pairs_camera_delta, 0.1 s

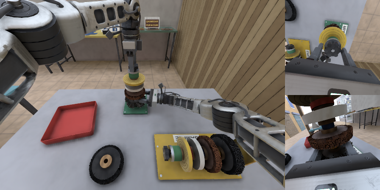R -30 5 609, -98 -12 13, 18 -65 74, 62. L -46 -142 481, 0 74 67, 9 -67 74, 60. Base. Head 0 42. Camera 513, 0 -75 -67

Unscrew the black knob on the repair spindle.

R: position x=-6 y=-1 z=+1 rotation rx=+0.1 ry=+0.0 rz=+0.0 | L: position x=+0 y=+0 z=+0 rotation rx=-0.2 ry=+22.0 rz=+19.7 | base forward=+0 left=+0 turn_left=+0.0
